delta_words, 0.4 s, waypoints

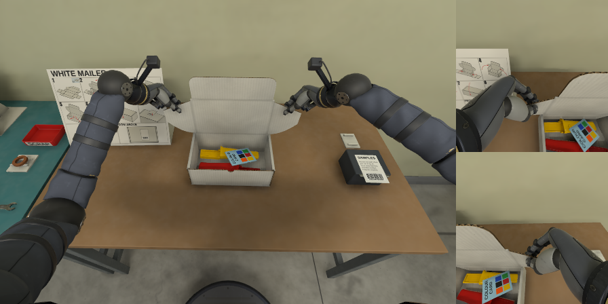R 192 452 529, -59 81 9, 30 11 95, 0, tips 13 37 124, 23 49 125, 6 52 125, -10 41 57, -21 41 51. L -164 452 538, 58 81 6, 26 -11 -96, 0, tips 13 -39 124, 23 -50 125, 6 -54 125, -10 -41 57, -21 -41 52. Base. Head 0 52. Camera 1482, 0 79 62, 100 0 0

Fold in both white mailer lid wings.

R left 15 down 2 near 23 tipaway 1 cw 24 tipleft 2t504515495i499494498m500489494r500501499l500500499 L right 14 down 3 near 24 tipaway 1 ccw 24 tipright 2t504485495i498508496m500507496r500499499l500499499 B500500500 E501499
